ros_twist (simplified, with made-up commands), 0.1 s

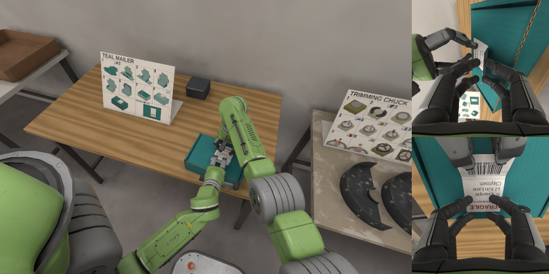R 573 80 882, 5 0 -100, 10 100 0, 29, tips 18 -21 147, 18 24 148, -18 20 147, -18 -20 146. L 487 94 893, 88 5 -47, -47 1 -88, 5, tips 19 13 146, 18 -8 146, -18 -9 146, -18 11 146. Base. Camera 104 25 1584, 57 19 -80, 31 -95 0

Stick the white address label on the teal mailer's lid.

right_twist: {linear: {x: 0.015, y: -0.137, z: 0.002}, angular: {x: 0.00, y: 0.00, z: 0.00}}
right_gripper: {position: 0.025}
right_thumb: {thumb_x: 0.001, thumb_y: 0.009, thumb_z: -0.005}
right_index: {index_x: 0.000, index_y: -0.022, index_z: -0.006}
right_middle: {middle_x: 0.000, middle_y: 0.000, middle_z: 0.000}
right_ring: {ring_x: 0.000, ring_y: 0.000, ring_z: 0.000}
left_twist: {linear: {x: 0.000, y: 0.000, z: 0.000}, angular: {x: 0.00, y: 0.00, z: 0.00}}
left_gripper: {position: 0.005}
left_thumb: {thumb_x: 0.000, thumb_y: 0.010, thumb_z: 0.008}
left_index: {index_x: 0.000, index_y: 0.000, index_z: 0.000}
left_middle: {middle_x: 0.000, middle_y: 0.000, middle_z: 0.000}
left_ring: {ring_x: 0.000, ring_y: 0.000, ring_z: 0.000}
cmd_vel: {linear: {x: 0.000, y: 0.000}, angular: {z: 0.00}}
